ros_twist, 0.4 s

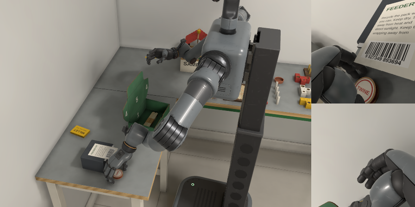R 434 -236 250, 14 99 -8, 98 -13 12, 34, tips 17 21 124, 26 72 125, 6 72 124, -15 73 121. L 420 373 16, 2 -1 -100, -57 -82 0, 66, tips 17 -6 124, 27 -88 125, 6 -88 124, -16 -88 121. Base. Camera -43 1265 1152, 24 -76 -61, -96 -29 -1

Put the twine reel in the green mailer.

right_twist: {linear: {x: 0.000, y: 0.000, z: 0.000}, angular: {x: 0.00, y: 0.00, z: 0.00}}
right_gripper: {position: 0.034}
right_thumb: {thumb_x: 0.000, thumb_y: 0.000, thumb_z: 0.000}
right_index: {index_x: 0.000, index_y: 0.000, index_z: 0.000}
right_middle: {middle_x: 0.000, middle_y: 0.000, middle_z: 0.000}
right_ring: {ring_x: 0.000, ring_y: 0.000, ring_z: 0.000}
left_twist: {linear: {x: -0.001, y: 0.002, z: 0.008}, angular: {x: 0.00, y: 0.00, z: 0.00}}
left_gripper: {position: 0.053}
left_thumb: {thumb_x: 0.000, thumb_y: -0.016, thumb_z: 0.000}
left_index: {index_x: -0.001, index_y: 0.017, index_z: 0.000}
left_middle: {middle_x: 0.000, middle_y: 0.016, middle_z: 0.001}
left_ring: {ring_x: 0.001, ring_y: 0.018, ring_z: 0.000}
cmd_vel: {linear: {x: 0.000, y: 0.000}, angular: {z: 0.000}}
